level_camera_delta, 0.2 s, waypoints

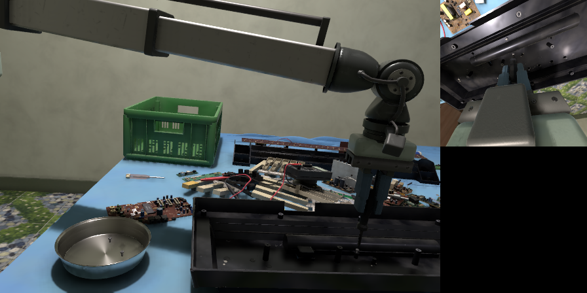R 284 227 528, 0 100 1, 99 0 -12, 18. Camera 342, 2 26 97, 100 -8 0

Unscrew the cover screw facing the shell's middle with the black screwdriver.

R498500500500557500492
